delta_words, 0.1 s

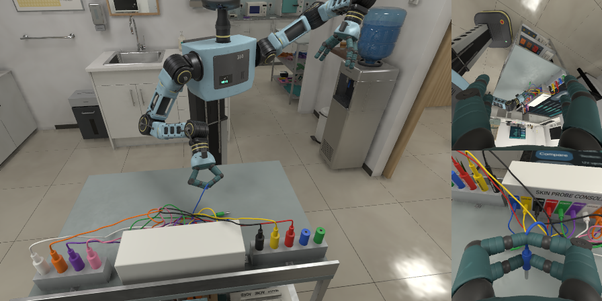R -63 604 627, 20 66 -72, -96 0 -28, 0, tips 19 -4 106, 19 6 106, -19 11 107, -19 -11 106. L 408 268 977, -33 91 -23, 57 0 -82, 112, tips 19 66 131, 19 -66 131, -19 -66 131, -19 66 131. Base. Camera 734, 0 57 82, 100 1 0

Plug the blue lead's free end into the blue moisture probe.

R right 55 up 41 near 38 tipnear 13 cw 1 tipright 4t500514487i500480478m500477476r500522477 L right 0
